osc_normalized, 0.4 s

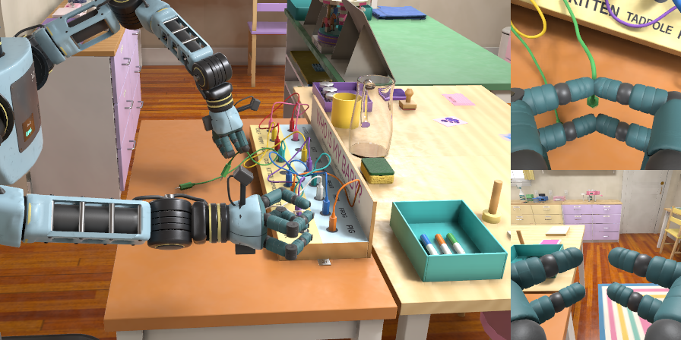R 643 -459 225, 100 0 0, 0 -100 0, 19, tips 19 -18 109, 19 18 109, -19 18 109, -19 -18 109. L 555 76 93, 24 5 -97, 27 -96 1, 0, tips 19 4 110, 19 -8 109, -19 -5 107, -19 6 107. Base. Camera 461 -1283 696, 10 90 -42, 100 -9 2

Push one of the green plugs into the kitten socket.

[0.000, 0.000, 0.000, 0.000, 0.000, 0.000, 0.66, 0.000, 0.000, 0.000, 0.000, 0.000, 0.000, 0.000, 0.000, 0.000, 0.000, 0.000, 0.000, 0.100, 0.032, -0.285, 0.004, 0.001, 0.010, 1.00, 0.000, 0.000, 0.000, 0.000, 0.000, 0.000, 0.000, 0.000, 0.000, 0.000, 0.000, 0.000, 0.000, 0.000, 0.000]
